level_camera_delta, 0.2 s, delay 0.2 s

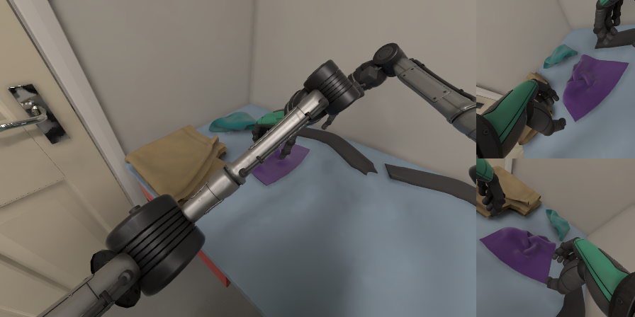R 255 284 519, -8 99 -5, -76 -3 65, 40, tips 15 19 124, 21 75 125, 4 75 125, -13 75 122, -28 77 109. L 105 288 382, -1 100 2, 46 2 -89, 40, tips 15 -19 124, 21 -75 125, 4 -74 125, -12 -74 121, -28 -76 109. Base. Head -5 28. Camera 1225, 1 65 76, 100 -2 0

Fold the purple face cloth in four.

R497515511500500500499t500500500l500500500 L496514507500500500501t500501500l500500500 B500500500
